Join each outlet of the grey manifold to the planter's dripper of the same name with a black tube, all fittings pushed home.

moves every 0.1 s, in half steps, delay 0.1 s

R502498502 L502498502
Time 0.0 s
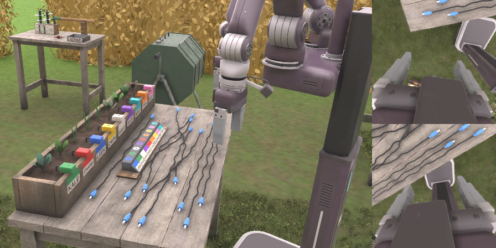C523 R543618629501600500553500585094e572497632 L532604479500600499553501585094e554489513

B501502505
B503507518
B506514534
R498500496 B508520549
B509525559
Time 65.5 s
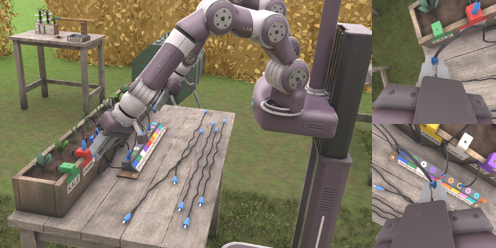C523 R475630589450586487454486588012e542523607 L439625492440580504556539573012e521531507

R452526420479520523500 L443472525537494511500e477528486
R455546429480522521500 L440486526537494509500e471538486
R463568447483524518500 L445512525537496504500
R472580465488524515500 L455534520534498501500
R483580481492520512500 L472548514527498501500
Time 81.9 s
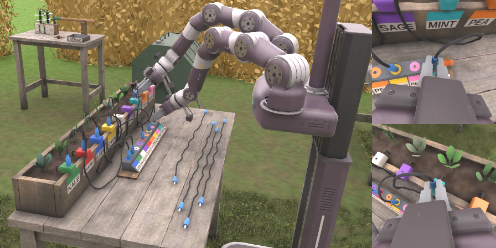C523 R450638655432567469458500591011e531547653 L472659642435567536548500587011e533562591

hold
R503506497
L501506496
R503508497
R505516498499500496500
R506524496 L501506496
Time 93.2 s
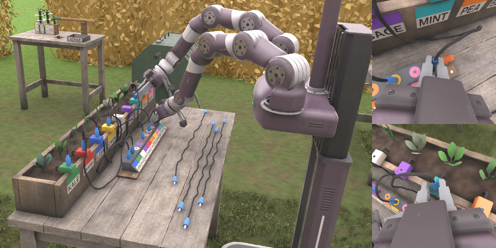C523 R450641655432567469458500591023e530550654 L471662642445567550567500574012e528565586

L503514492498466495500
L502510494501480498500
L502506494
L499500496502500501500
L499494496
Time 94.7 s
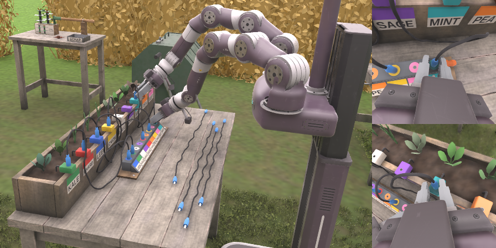C523 R450640655432567469458500591023e531549654 L471662642435567536548500588023e532565591

R540464514507500498500 L534464476497504497500
R548456519514498496500 L542458466493510491500
R555458523522498493500 L543460456488516485500
R560462527529498489500 L539466444483518481500
R564470531534496488500 L534472431479520480500
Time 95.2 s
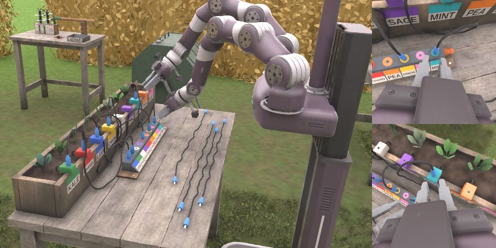C523 R461631660434571475458492590023e538536654 L480653635442573537555501584023e534550587

R567478534534496487500 L531478422480520478500
R569486539533496484500 L529484417478520478500
R569492539532496481500 L524488411476520479500
R568500541532496481500 L523494409476518479500
R568506541532496481500 L520496405476518479500
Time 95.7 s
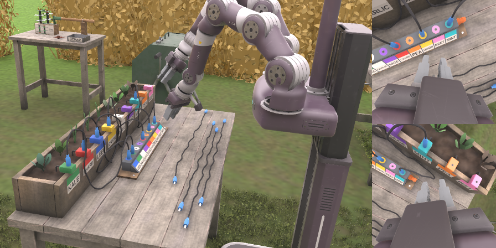C523 R479626670445584497452471583023e547522651 L488647614464588530570505571023e531534575

R567512540531494479500 L518498405473518480500
R567516540529494476500 L518502407472518482500
R564522541529494476500 L514504405472518482500e472488476
R562524541527492476500 L512506409472518484500
R563526539526492475500 L513508414471518486500
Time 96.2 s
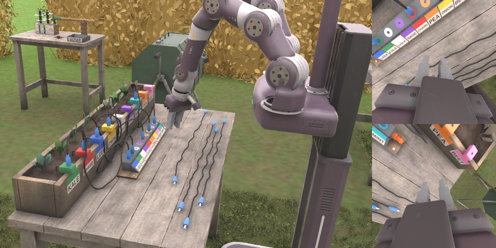C523 R496630682461590519441460570023e551519651 L493647589484598511582507556023e527528565

R561532538524492472500 L512510415469516485500
R559532537524492472500 L509510419469516487500
R557536537522490472500 L507514424469518487500
R555536536521490471500 L508514427469518487500
R553538535521490471500 L508516429470518488500
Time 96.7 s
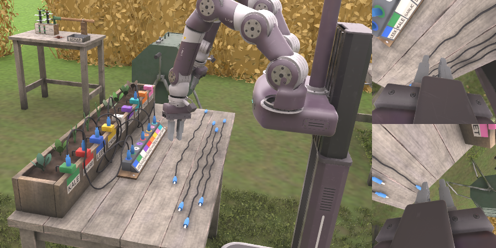C523 R512639693482591536425463555023e548523655 L495651567497599485592509539023e522531561

R550540534521488471500 L507518432470518490500
R548544532519488470500 L508520435468518489500
R546546531519488470500 L506520439468518489500
R543548530517486470500 L505524443470518490500
R540552526517486470500 L504530446470518490500
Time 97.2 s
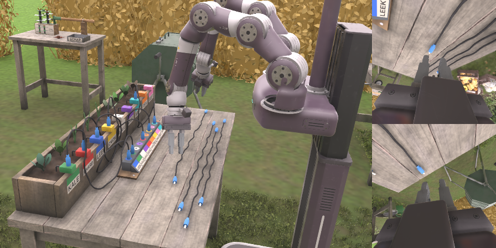C523 R525651703501586551411477541023e543535660 L497656549503591458598506521023e518539562

R533554522516486472500 L503534454471520492500
R526554517515484474500 L504536465473520493500
R519546511512486477500 L505532474477518494500
R511532504510490484500 L503522484484514497500
R506516500505494491500 L501512492492508499500
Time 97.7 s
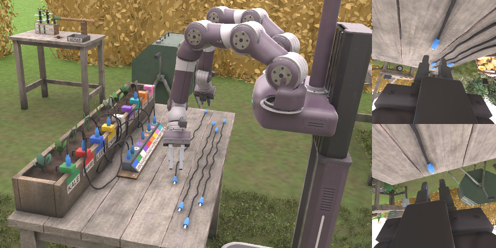C523 R533665709515576563404497526023e537553664 L498665539502577436600501503023e515555566

R503504499
hold
hold
R502508501502498501500 L501510503500502500500
R502520501502496501500 L500520506500504500500
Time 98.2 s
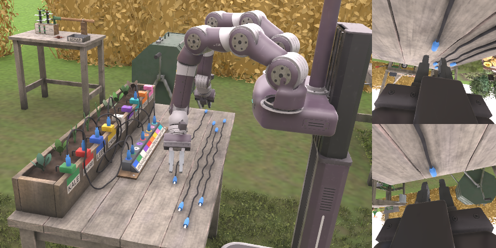C523 R534668709516574565403500523023e536556664 L498667538499574433600500499023e515558567

R500526500499496502500 L498526506
R499526502499496502500 L498528506500502500500
R500522500500498500500 L499524502
R501512498 L503516499
R501504496 L503508499
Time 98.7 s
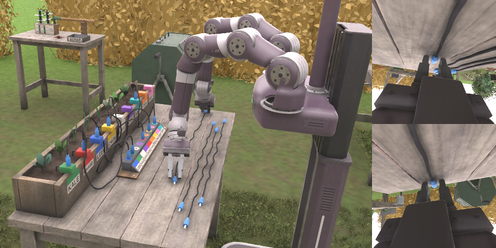C523 R533675710514574565402500521023e536564665 L497675540498574433600500497023e515566569

hold
hold
R502498501500500500483 L501500498502500501484
hold
R501498498
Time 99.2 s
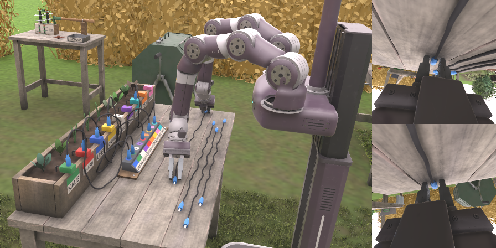C523 R534675710514574565402500521013e536564665 L497675540498574433600500497012e515566569

hold
hold
hold
R501490498 L503492499
R499482497499502504500 L502484501502498501500
R492472497497506509500 L499474508508494503500
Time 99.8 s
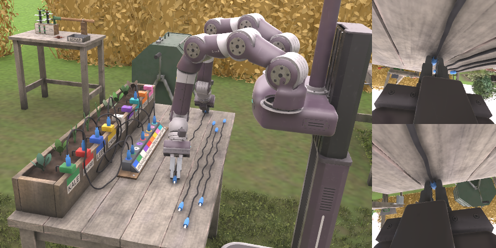C523 R533674710514575565402500521011e536563665 L497674540498575433600500497012e515565569

R486462497495510515500 L496464518513490505500
R479456499492514523500 L493460527521484507500
R473454499490518528500 L490458535525480509500
R469454498490518530500 L491456539526480509500
R466454499490518530500 L490458541528480512500
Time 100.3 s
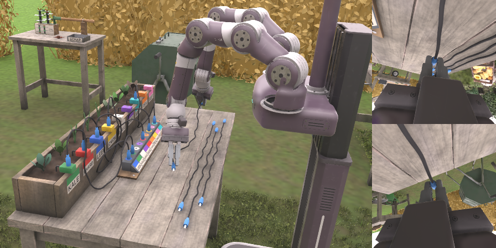C523 R527664710506581559407482533011e539551665 L495664547501585447599506511012e516552567

R466456499490518530500 L489458543528480512500
R465456496488518530500 L489458543528482512500
R463456496488518530500 L489460545530482512500
R463456498488518530500 L487460549530482512500
R463456498485518531500 L487460550530482512500
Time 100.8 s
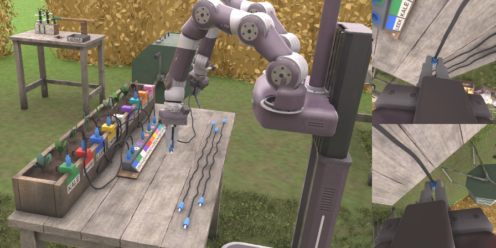C523 R517652710491586549423462552011e544539664 L492653560497596472594512531012e520536562

R461456497485518531500 L487460550529484514500
R459456496486516529500 L486460552529484514500
R459456496484514528500 L487460557529484514500
R457456496481514530500 L486462559529484514500e527478490
R454456497481516530500 L483462560529486514500e526484492
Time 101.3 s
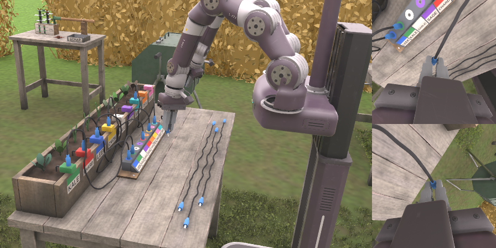C523 R505640709473588539445453569011e549531662 L488641576485599497586514549012e526525560

R454456497481514530500 L482462564529486514500e520484498
R451454496481512530500 L483464568530486517500e515484505
R449458495479512529500 L481468572530486517500e515490512
R446458496478512528500e501496503 L481470574528486516500e511496517
R444460496476510528500e501502504 L479476579528486518500e507504523
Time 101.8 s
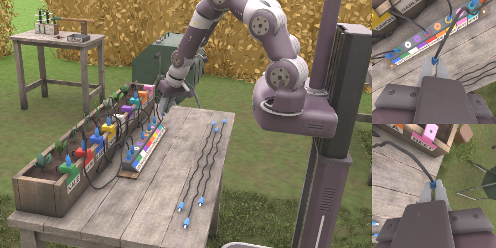C523 R491629709454584527469456584011e552527662 L482632595470593521576511564012e532521560

R441460494474508527500e500506506 L479484584529486519500e504514531
R437466493474506525500 L477494590528486518500
R434472494474506525500 L477508591526484517500
R432484495473504524500 L477530585524482517500
R432498495469502523500 L476550574522482516500
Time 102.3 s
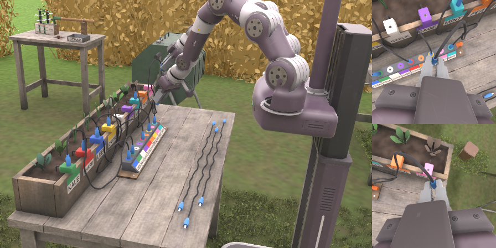C523 R471620707435575509485475596011e549532666 L474632621449578537562504578012e532530573

R441520494468502519500 L481568555518482515500
R455540495469504515500 L488580536514480513500
R472550495475504510500 L491578520509484510500
R487552495483502507500 L495568509504490506500
R495540496 L499546502503494503500
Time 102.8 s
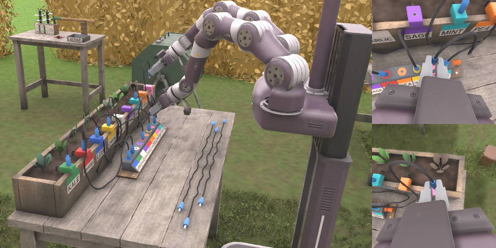C523 R460630706427568493489498599011e544546672 L469650631437568536550500587012e530548583

R499524496497500501500 L503528499
R501510496
L503502497
hold
hold
R503504497 L503508497
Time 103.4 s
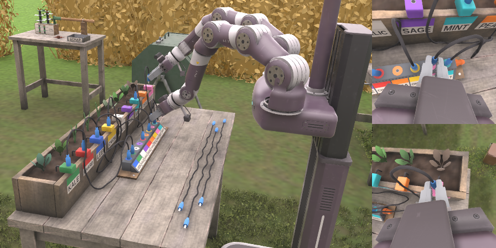C523 R459635706426567492490500599011e543553674 L469655631435567536548500588012e530556585

R505510498 L504514495
R505512498 L503514497
R503512497 L503514497
R503512497 L503514497
R501512496 L501514496498500499500
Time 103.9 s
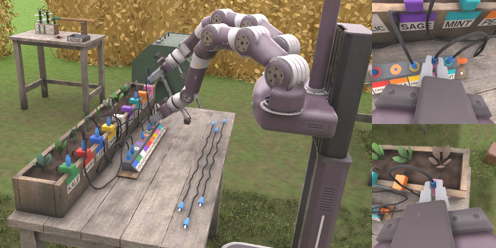C523 R460638706426567492490500599011e543555674 L470659631435567536548500588012e529559586

R501508496
hold
hold
R503516497499500496500
R504526495498500493500
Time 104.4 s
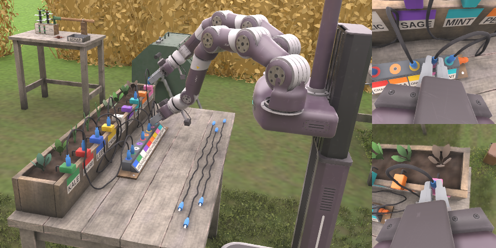C523 R460639706425566492490500599011e542557674 L470660631435567536548500588012e529560586

R504528495 L499510496
R505532493 L499512496
R505536493499500491500 L501518496498500495500
R505538493 L501524496
R503536492 L502526494496500494500
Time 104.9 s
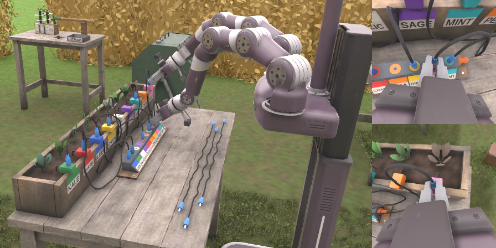C523 R460641707426567492490500599011e542559675 L470660631435567536548500588011e529561586

R503534492 L502528494
L503532492494500492500
R503532492 L503534492
R502522494498500493500 L505536493
R501510496499500496500 L505536491
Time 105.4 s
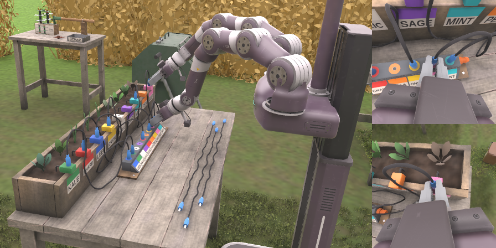C523 R460641706426566492490500599011e542560675 L470661631434566536548500588011e529562586

R499502497499500497500 L508536490
R499494497500500500500
R499492497 L507524492
L504514495498500495500
R501492498 L503504497
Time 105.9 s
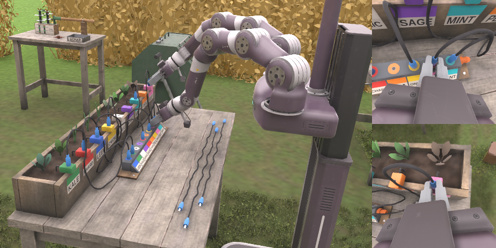C523 R460641706426567492490500599011e542558674 L469662631435567535548500588011e529562586

L503496497501502498500
hold
L503494499
hold
hold
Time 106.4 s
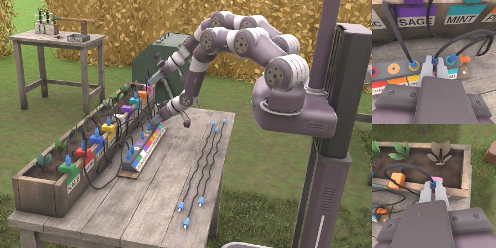C523 R460641706426567492490500599011e542557674 L469662631436568536549500587011e529561586

R501494496499500502512 L504504495498500499500
R501496496 L506512494497500497500
R503500497 L507518492
L507524492498500495500
L507528492
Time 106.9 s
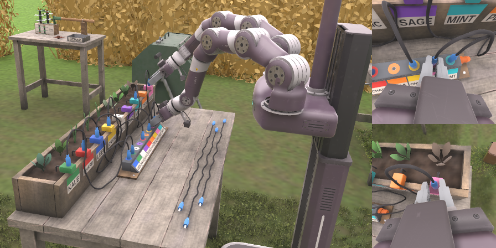C523 R460640706426566492490500599023e542558674 L470662631435567536548500587011e529562586

L507530492494500492500
L508532490
L508534490
hold
hold
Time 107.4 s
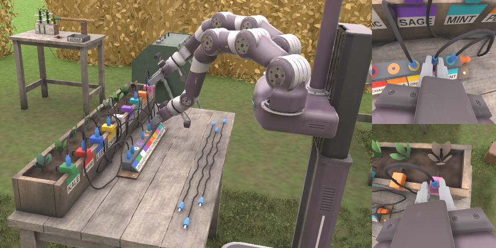C523 R460641706426566492490500599023e542558674 L470662631435567536548500588011e529563586

L505524491496500492500
L504514495498500495500
L503504497499500497500
L503498497501500498500
L503496499
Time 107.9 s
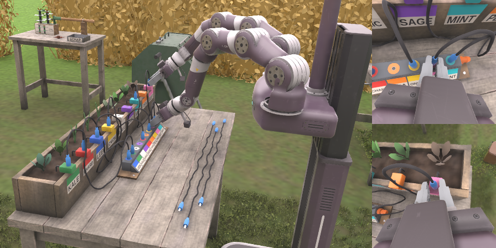C523 R460641707426566492490501599023e542558674 L470662631435567535548500588011e529562586

hold
hold
hold
L501496498502500501511
hold
hold
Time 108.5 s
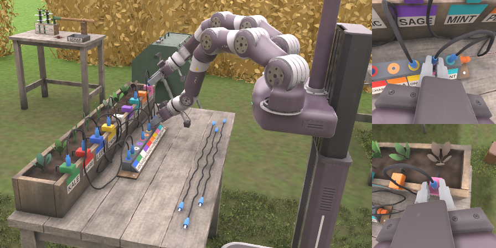C523 R460641706426566492490501599023e542558674 L469662631435567536548500588020e529561586

L503500497
R503496497 L503498497
R509490499 L509492493
R520482498502500501500 L517484487500502500500
R536468500505500498500 L528472480499504497500
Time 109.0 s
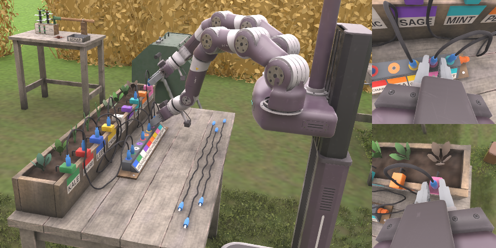C523 R460640707426566492490501599023e543557674 L470661631435567536548500588022e529560586

R552458501509502493500 L538460471496506494500
R565454497515502488500 L543458456491512489500
R571456491521502482500 L544464441485516482500
R577464484525502477500 L538470428482518479500
R579474479524500472500 L533476416480520478500
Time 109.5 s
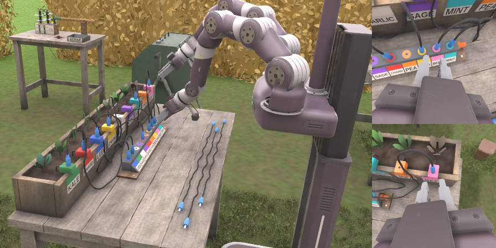C523 R475630707431573501491490599023e549538671 L480652621444575537556501583022e531545580

R581486475525498471500 L531482409478520478500
R580496471525496471500 L529488404476518477500
R577504467523494470500 L528492402476516479500
R573512466521492469500 L526494401473518480500
R570520463519488470500 L521496402472518482500
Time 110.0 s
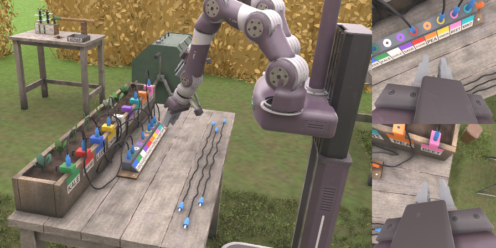C523 R496627701452585519484470594023e556523660 L489647597467590528570504571022e528531566

R567524464519488470500 L519498403472516484500
R563526465517486468500 L518502405471518486500
R559528463517484470500 L517502408469518487500
R555532464517484470500 L516504412469518487500
R552530467515482469500 L515504414470520490500
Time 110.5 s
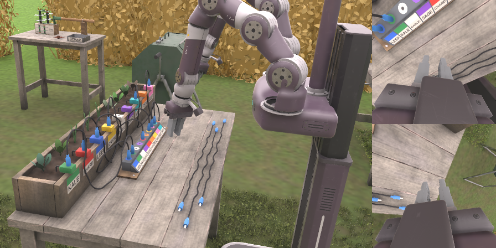C523 R515634691475592531460461583023e556520652 L494647569485599504583510554022e523525556

R547532468512480470500 L514506418469520491500e490506486
R544532471512480472500 L513506420469520491500e489508490
R541534472512480472500 L512508422469520491500e489512490
R540534471514480473500 L512508424469520491500e487516494
R537532473512480472500 L511508425469520491500
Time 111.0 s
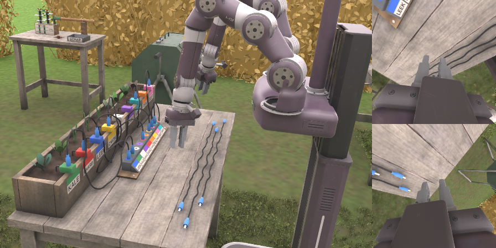C523 R526642684492592539438465570023e550523649 L498649549492598481592515536022e521527552

R534532476512478472500 L509510425471520492500
R531534477511478474500 L511512425471522492500
R529534476510478476500 L511514425471522492500
R527534478511476474500e460544482 L512516424471522492500
R526536479511476474500e453550482 L510520423471524492500
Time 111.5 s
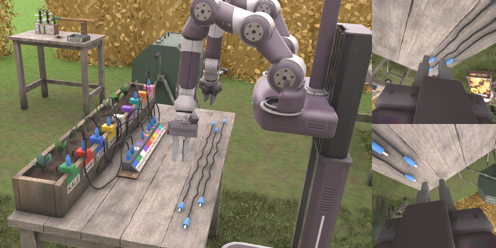C523 R536653676507586550415479549023e539535644 L501653527493589455599513511022e516535549

R523538483510476476500 L509526419474524491500
R520540484512476479500 L512530417474524491500
R515538486514476479500 L512540424477526492500
R512536489511478481500 L508546435482526492500
R509530493509484486500 L507538456487520495500
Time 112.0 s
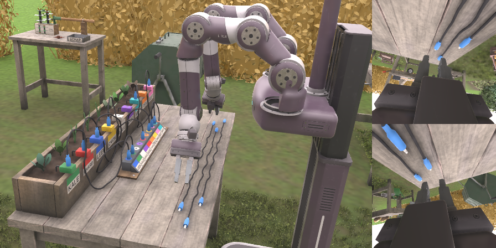C523 R541663673513578561404494528023e530548638 L503661507489578439599504488022e511547543

R506520496507488492500 L504526476492514497500
L503514491
R502500501 L503504497
hold
hold
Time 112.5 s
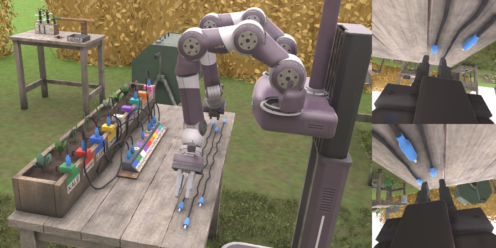C523 R542668672513574566402500519023e528556635 L504668501485575435597500477022e509556540

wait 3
R502500501 L502500501
hold
L502498501
R502498501
hold
R500504500 L500504500
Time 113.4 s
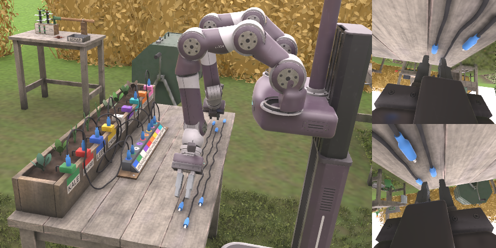C523 R542668672513574566402500519023e528556635 L504668501485575435597500477022e509556540

R500512500500502500500 L500512500500498500500
R500520500 L500520500500496500500
R497526501 L501526498
R500526500 L500522500
R500518500 L502516501
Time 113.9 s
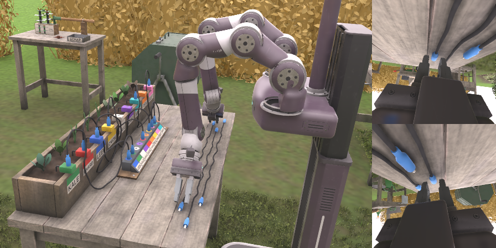C523 R541673672513574566402500520023e527560635 L503673501486575435598500479022e508560540

R501510498 L503510499
R503502499
hold
L502498501
R502500501500500500483 L502498501500500500484
hold
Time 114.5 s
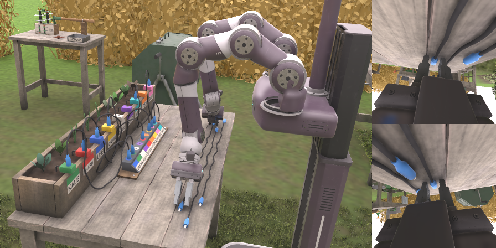C523 R541675672513574566402500520023e527563635 L503675501486575435598500479022e508563540

hold
hold
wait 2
R502492501500502500500 L501492503499498502500
R500484500499502502500 L500482506501496503500
R493474502495506507500 L495466520506492502500
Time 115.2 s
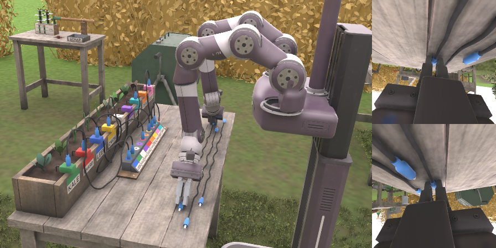C523 R541675672514574566402500520011e527563636 L503675501486575435598500480012e508563540

R484466503494512513500 L490454535512486502500
R477462505492518518500 L485448550519478507500
R470460507488522523500 L482448557523474508500
R466458505487522525500 L482452559525474509500
R465458505487520525500 L482456557526474509500
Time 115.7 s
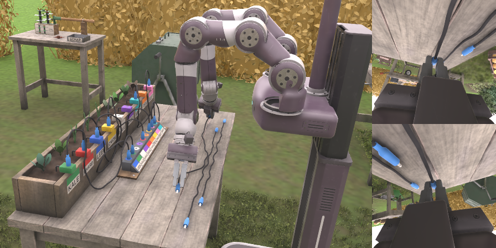C523 R536666673511581558406488533011e530550639 L500662512492582443600507495011e511546544

R464460507486520527500 L483458555528474510500
R462460506486522527500 L483460555530476510500
R460458505486520527500 L482462557530478510500
R459458507486518527500 L482462557530478512500
R458458506486518527500 L484464558531478513500
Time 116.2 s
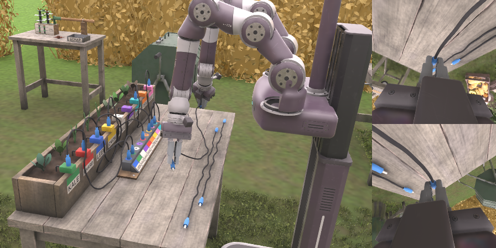C523 R525655675499589546420472553011e538535643 L495651527494593465597514521011e516530544

R456458506485518526500 L483464560531480513500
R454458505484518528500 L480464563531480515500
R451456506484516528500 L479464567531482515500
R449456506482514528500 L480464569532484517500
R447456505482514528500 L480466571532484517500
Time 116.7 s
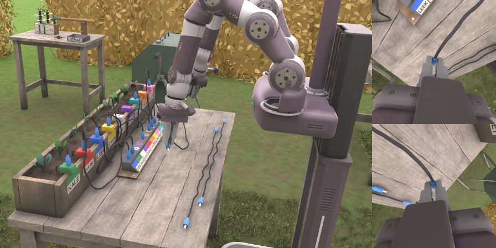C523 R511643676482592534440462571011e546526645 L489641545485598490588518543011e523520544

R447456505482514528500 L478466577532484517500
R443456506479512529500 L477470579532484517500
R439456506479510529500 L476472583532484517500
R436454507478510528500 L474474586532486517500
R432456508478508528500 L473478590532486517500
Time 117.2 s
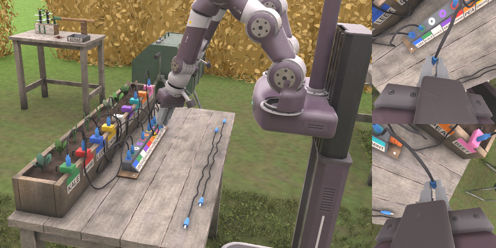C523 R493630678459589519462465585011e551521648 L481631569467593517576516563012e529515549

R428458507478508526500 L470484593533486516500
R426462506476504526500 L468494599533486516500
R421468507474502527500 L467506601532484517500
R417478507474500527500 L467526594528484516500
R417492507473500524500 L469546582524484515500
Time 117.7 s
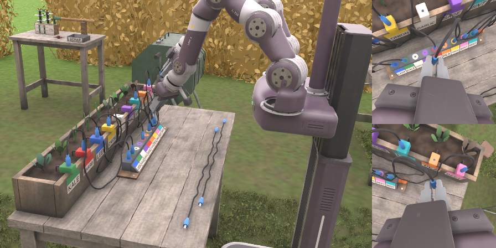C523 R475621680441581503473477593011e549523653 L473629593451580535565507575012e528521558

R425516504472498520500e480532521 L475566565521480514500e488594553
R438538502473498518500 L480578546515480512500
R458554500476498513500 L489578526509482510500
R479554499483498507500 L494570513506488506500
R493542495 L499550504503494503500
